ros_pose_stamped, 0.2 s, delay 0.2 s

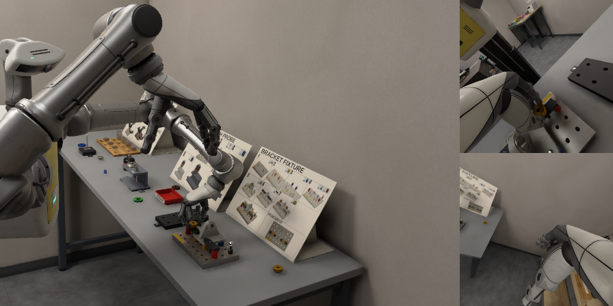R 400 -397 541, 0 0 -100, 100 0 0, 104, tips 9 -10 133, 25 112 135, 7 113 135, -11 113 131. L 550 203 77, 0 -1 -100, 100 7 0, 22, tips 15 -31 134, 25 -71 135, 7 -69 135, -11 -46 60. Base. Camera 275 -1263 815, 24 92 -31, 97 -23 7
right_pose: {position: {x: 0.3997, y: -0.3965, z: 0.5407}, orientation: {x: -0.707, y: -0.707, z: 0.000, w: 0.002}}
right_gripper: {position: 0.1037}
right_thumb: {thumb_x: 0.0088, thumb_y: -0.0100, thumb_z: 0.1331}
right_index: {index_x: 0.0249, index_y: 0.1123, index_z: 0.1349}
right_middle: {middle_x: 0.0065, middle_y: 0.1127, middle_z: 0.1353}
right_ring: {ring_x: -0.0114, ring_y: 0.1131, ring_z: 0.1313}
left_pose: {position: {x: 0.5503, y: 0.2032, z: 0.0771}, orientation: {x: 0.681, y: 0.732, z: -0.004, w: 0.002}}
left_gripper: {position: 0.0223}
left_thumb: {thumb_x: 0.0154, thumb_y: -0.0311, thumb_z: 0.1341}
left_index: {index_x: 0.0254, index_y: -0.0707, index_z: 0.1353}
left_middle: {middle_x: 0.0065, middle_y: -0.0685, middle_z: 0.1349}
left_ring: {ring_x: -0.0110, ring_y: -0.0464, ring_z: 0.0602}
base: {forward: 0.0000, left: 0.0000, turn_left: 0.000}

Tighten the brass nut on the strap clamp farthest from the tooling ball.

right_pose: {position: {x: 0.3995, y: -0.3966, z: 0.5408}, orientation: {x: -0.707, y: -0.707, z: 0.000, w: 0.002}}
right_thumb: {thumb_x: 0.0088, thumb_y: -0.0099, thumb_z: 0.1331}
left_pose: {position: {x: 0.5487, y: 0.2049, z: 0.0763}, orientation: {x: 0.606, y: 0.795, z: -0.003, w: 0.000}}
left_gripper: {position: 0.0251}
left_thumb: {thumb_x: 0.0154, thumb_y: -0.0302, thumb_z: 0.1341}
left_index: {index_x: 0.0254, index_y: -0.0716, index_z: 0.1353}
left_middle: {middle_x: 0.0066, middle_y: -0.0695, middle_z: 0.1349}
left_ring: {ring_x: -0.0110, ring_y: -0.0460, ring_z: 0.0604}
base: {forward: 0.0001, left: -0.0001, turn_left: 0.000}
